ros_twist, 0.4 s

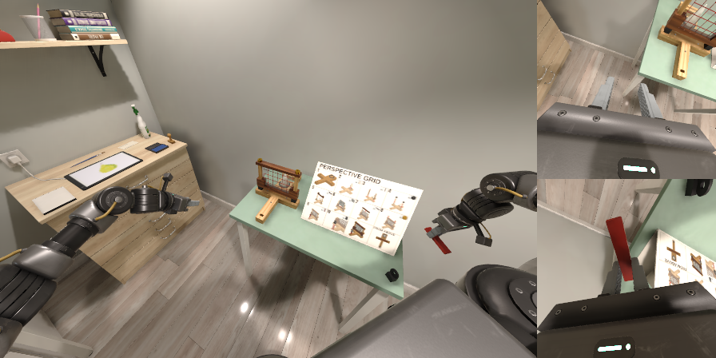R 248 -766 931, 16 -2 -99, 21 98 2, 19. L 731 62 979, 51 -50 -70, -70 -71 1, 43. Base. Head -23 39. Camera 128 -34 1521, 72 -30 -63, -39 -92 0

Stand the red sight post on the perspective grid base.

right_twist: {linear: {x: 0.043, y: 0.139, z: 0.161}, angular: {x: 0.56, y: -0.36, z: -0.04}}
right_gripper: {position: 0.001}
left_twist: {linear: {x: 0.000, y: 0.000, z: 0.000}, angular: {x: 0.00, y: 0.00, z: 0.00}}
left_gripper: {position: 0.043}
cmd_vel: {linear: {x: 0.000, y: 0.000}, angular: {z: 0.000}}
head: {pan: 0.00, tilt: 0.00}
